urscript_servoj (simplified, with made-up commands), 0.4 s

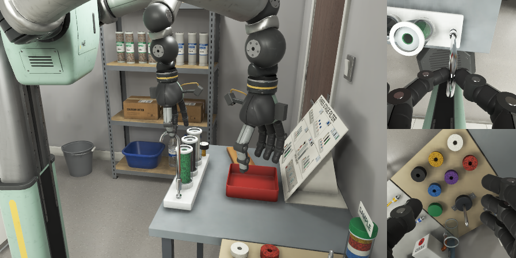R joints 113 47 -124 89 -74 16 87, 570 -360 1134, 0 0 -100, 74 68 0, 65, tips 0 -42 145, 23 40 147, 0 40 146, -23 40 147. L joints 108 -8 -107 105 -68 7 -79, 383 -108 1104, 8 0 -100, -21 -98 -2, 3, tips 0 12 144, 23 -78 145, 0 -9 146, -23 -79 144. Torso joints 909. Base. Camera 414 -976 1429, 3 94 -34, 100 -3 0
right: servoj([1.9792, 0.8261, -2.1586, 1.5585, -1.2918, 0.2730, 1.5182])
right: rq_move(124)
right: set_thumb([0.000, -0.042, 0.145])
right: set_index([0.023, 0.040, 0.147])
right: set_middle([0.000, 0.040, 0.146])
right: set_ring([-0.023, 0.040, 0.147])
left: servoj([1.8777, -0.1462, -1.8718, 1.8368, -1.1927, 0.1254, -1.3766])
left: rq_move(250)
left: set_thumb([0.000, 0.012, 0.144])
left: set_index([0.023, -0.078, 0.145])
left: set_middle([0.000, -0.009, 0.146])
left: set_ring([-0.023, -0.079, 0.144])
set_torso([0.909])
set_base([0.000, 0.000, 0.0000])

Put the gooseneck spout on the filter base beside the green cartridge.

right: rq_move(125)
right: set_index([0.023, 0.041, 0.147])
left: servoj([1.8602, -0.1521, -1.8888, 1.8320, -1.1822, 0.1060, -1.3780])
left: rq_move(255)
left: set_thumb([0.000, -0.007, 0.134])
left: set_middle([0.000, 0.021, 0.128])
left: set_ring([-0.023, -0.079, 0.145])
set_base([0.000, 0.000, 0.0003])
